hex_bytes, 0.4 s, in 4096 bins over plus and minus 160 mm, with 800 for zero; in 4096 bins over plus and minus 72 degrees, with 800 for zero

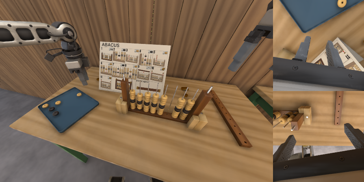R 337 116 239, 0 100 0, 100 0 -2, 110. L -260 264 387, 0 100 0, -24 0 97, 36. Base. Head 1 41. Camera 402, 0 66 76, 100 0 0

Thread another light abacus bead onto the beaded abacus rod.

800800800800800800000B219F0A2F8087F9642ACA800800800800800
